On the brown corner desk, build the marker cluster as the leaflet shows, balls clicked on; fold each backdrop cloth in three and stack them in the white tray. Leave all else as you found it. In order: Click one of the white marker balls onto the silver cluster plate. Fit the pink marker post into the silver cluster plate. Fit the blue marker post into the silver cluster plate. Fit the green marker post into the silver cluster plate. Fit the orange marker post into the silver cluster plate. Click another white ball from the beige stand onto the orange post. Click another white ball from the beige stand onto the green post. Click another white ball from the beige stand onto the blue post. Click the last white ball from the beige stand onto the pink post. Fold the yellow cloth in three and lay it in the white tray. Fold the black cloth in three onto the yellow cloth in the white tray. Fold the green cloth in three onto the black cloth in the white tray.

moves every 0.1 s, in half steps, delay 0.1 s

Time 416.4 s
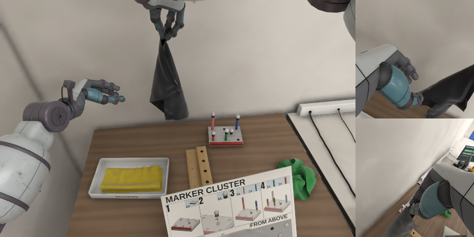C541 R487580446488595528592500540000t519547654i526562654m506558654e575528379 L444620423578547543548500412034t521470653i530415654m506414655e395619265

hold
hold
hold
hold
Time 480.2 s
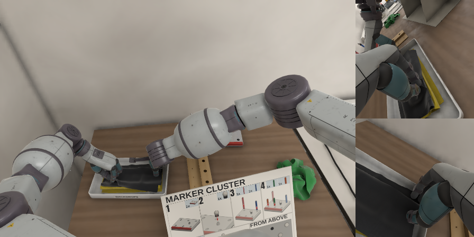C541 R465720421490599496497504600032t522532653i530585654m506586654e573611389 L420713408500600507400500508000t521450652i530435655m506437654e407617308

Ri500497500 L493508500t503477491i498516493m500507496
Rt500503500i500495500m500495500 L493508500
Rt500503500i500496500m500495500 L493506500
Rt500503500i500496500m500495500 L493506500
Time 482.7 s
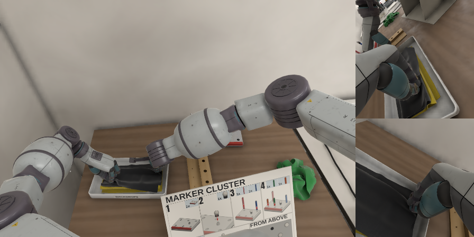C541 R465720421490599496497504600000t521553652i532562655m507558653e573611389 L418715408500600507400500507000t519447652i527435655m505439653e408619309

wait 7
R499498502503500495500t503519492i497485493m500496498e493504496 L498502503
R499494502508500491500t502512496i497490496m500500499e487508495 L497504505
R499490502507500492500t501499500i499503500m499507501e493510496
R501488503t501497501i499503500m499507502e505510499 L499504502
R502486504501500498500t501493501i500505500m500509502e509504501 L499502502
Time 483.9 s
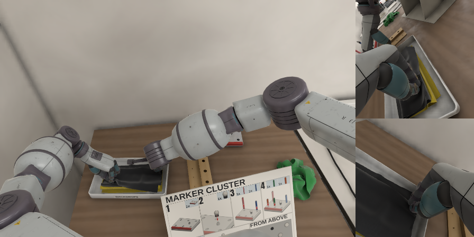C541 R465719421494600499497500600000t520553652i530565655m506561653e572612389 L418716408500600507400500507000t519447652i527435655m505439653e409619310

R503492499t501496501i500501499m500504501
R502496497t501495500i500503499m500505500 L499504497
R501496498t500494500i500506500m500506500 L497502501
Rt500491500i500510500m500509500 L497504501
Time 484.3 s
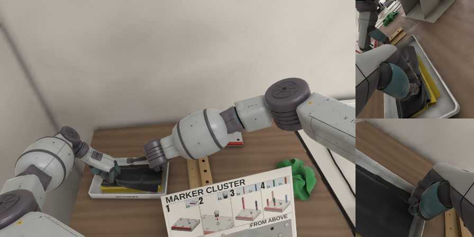C541 R465717421495600500497500600000t521548653i530568654m506569654e573613389 L418717408500600507400500507000t519447652i527435655m505439653e409620311

Rt500489500i500511500m500510500
Rt500489500i500511500m500511500 L498504499
Rt500488500i500511500m500511500
Rt500490500i500510500m500510500 L498504499
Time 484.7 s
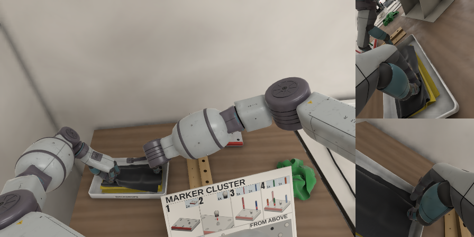C541 R465716421495600500497500600021t521537653i530579654m506579654e573613389 L417717409500600507400500507000t519447652i527435655m505439653e410620311

Ri500506500m500506500
R501504498 L500504500
R500508496 L499504502
R500512496
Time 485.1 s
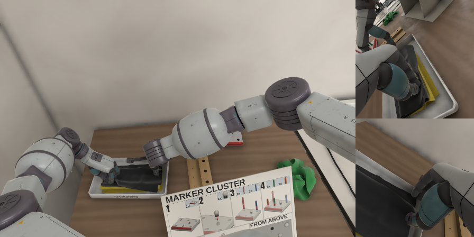C541 R465716421495600500497500600043t521526653i530590654m506590654e574613389 L417718408500600507400500507000t519447652i527435655m505439653e410620311

R500512500 L500502500
R500510500 L500502500
R500510500 L498504499
R500508500 L498504499
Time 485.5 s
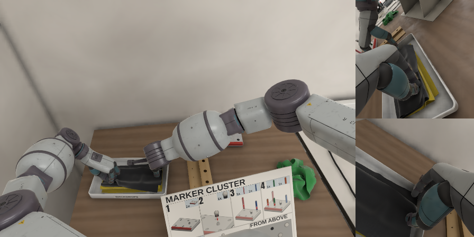C541 R465719421495600500497500600044t521526653i530590654m506590654e573614388 L417718409500600507400500507000t519447652i527435655m505439653e410621311

R500506500e505516499 L500504500
R500504500e509522496 L499504502
R500506500e509524496
Re506512497
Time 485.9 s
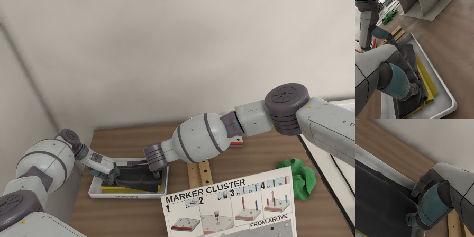C541 R465720420495600500497500600044t521526653i530590654m506590654e574618388 L417720408500600507400500507000t519447652i527435655m505439653e411621312

hold
hold
hold
hold
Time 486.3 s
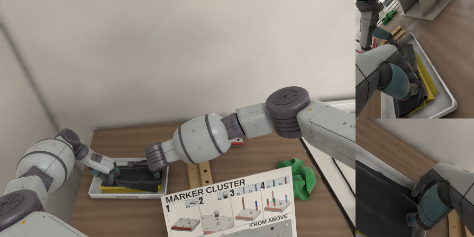C541 R465720421495600500497500600044t521526653i530590654m506590654e575619387 L417719409500600507400500507000t519447652i527435655m505439653e411621312

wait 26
R500502500 L500502500
R500504500 L500504500
L500506500
R500504500 L500506500
